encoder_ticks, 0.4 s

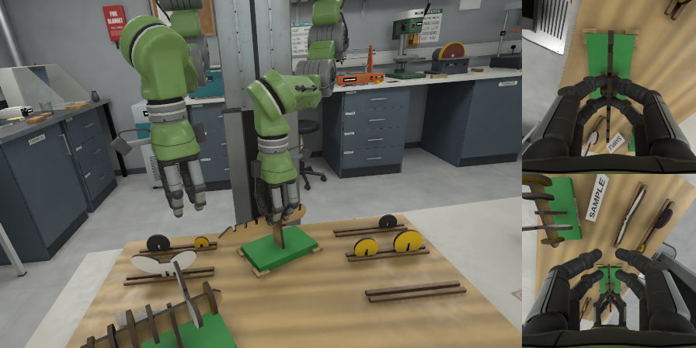R joints -2 -8 75 37 133 130 -69, 532 -181 200, 0 0 -100, -91 -41 -1, 18, tips 18 -17 147, 18 17 147, -18 17 147, -18 -17 147. L joints -29 -9 56 50 140 119 13, 458 -14 109, 0 -2 -100, 91 42 -1, 0, tips 18 8 146, 18 -8 146, -18 -8 146, -18 8 146. Torso joints 777. Base. Camera 1011 -63 442, -92 4 -39, 7 99 -8
2025,1952,2907,2468,3562,3529,1259,18,18,-17,147,18,17,147,-18,17,147,-18,-17,147,1721,1947,2686,2618,3647,3403,2197,0,18,8,146,18,-8,146,-18,-8,146,-18,8,146,777,0,0,2048

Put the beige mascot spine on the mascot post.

2025,1954,2905,2466,3562,3529,1259,18,18,-17,147,18,17,147,-18,17,147,-18,-17,147,1717,1957,2687,2577,3655,3377,2215,0,18,-18,130,18,30,121,-18,27,123,-18,-25,124,777,0,0,2048
